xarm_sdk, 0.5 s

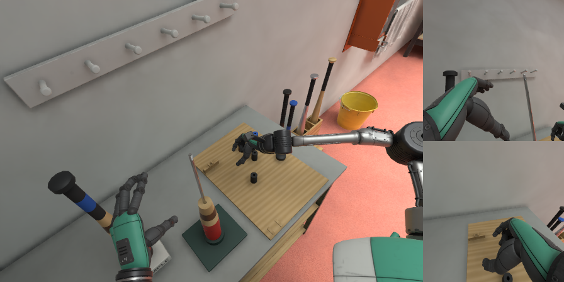R 655 -165 163, 27 49 -83, 86 -50 -2, 36, tips 15 11 124, 15 82 125, 6 44 74, -10 40 66, -21 39 60. L 541 162 413, 55 -71 -44, -66 -5 -75, 96, tips 15 12 123, 21 -106 124, 4 -106 125, -13 -107 122, -28 -104 102. Base. Camera 265 175 839, 57 -35 -75, -63 -77 -11
right.set_servo_cartesian([655.3, -164.6, 163.2, -178.8, -33.6, 59.1])
right.set_gripper_position(321)
right.move_thumb(14.9, 11.4, 124.1)
right.move_index(15.0, 81.5, 125.5)
right.move_middle(6.4, 43.7, 74.5)
right.move_ring(-9.8, 39.9, 65.8)
right.move_little(-21.1, 38.7, 60.0)
left.set_servo_cartesian([541.3, 161.6, 412.5, -120.3, -29.9, -126.3])
left.set_gripper_position(850)
left.move_thumb(15.0, 12.0, 123.1)
left.move_index(21.1, -105.7, 124.2)
left.move_middle(4.0, -106.2, 125.3)
left.move_ring(-12.6, -106.9, 121.5)
left.move_little(-28.2, -104.4, 102.2)
base.move(0.0, 0.0, 0.0)

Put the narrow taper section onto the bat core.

right.set_servo_cartesian([722.2, -251.0, 99.5, -179.1, -33.5, 43.9])
right.set_gripper_position(319)
right.move_thumb(14.9, 10.8, 124.1)
right.move_index(15.0, 81.7, 125.5)
right.move_middle(6.4, 43.7, 74.6)
right.move_ring(-9.9, 39.8, 65.8)
right.move_little(-20.8, 38.7, 60.0)
left.set_servo_cartesian([541.3, 161.4, 412.3, -120.3, -29.9, -126.3])
left.move_index(21.1, -105.6, 124.2)
